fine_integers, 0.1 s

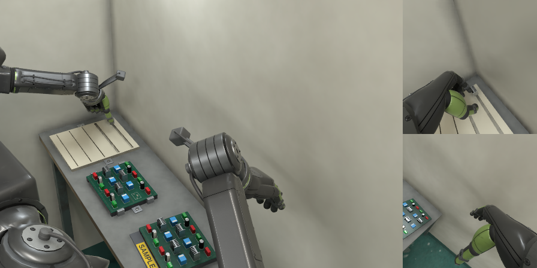R 411 -268 309, 0 0 -100, 100 0 0, 96, tips 15 -12 123, 21 106 124, 4 106 125, -13 107 122, -28 104 102. L 592 462 62, 30 -13 -94, -34 -94 2, 18, tips 14 -24 125, 15 -70 126, 7 -43 74, -10 -40 66, -21 -39 60. Base. Camera -88 -646 940, 57 57 -59, 73 -68 6
41125,-26840,30876,-22200,-22208,15,9600,1495,-1202,12307,2111,10563,12425,395,10632,12533,-1254,10667,12163,-2814,10435,10223,59228,46188,6177,29811,-5178,4985,1781,1444,-2374,12486,1471,-6996,12573,659,-4314,7415,-968,-4023,6567,-2127,-3926,5952,0,0,0

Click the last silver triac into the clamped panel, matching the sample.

41097,-26857,30879,-22190,-22200,9,9600,1492,-1200,12307,2112,10562,12425,393,10631,12533,-1256,10666,12164,-2815,10434,10224,60907,48333,5704,30310,-2846,5768,1799,1460,-2373,12488,1458,-6996,12573,654,-4321,7433,-968,-4029,6476,-2112,-3927,5973,1,-4,1
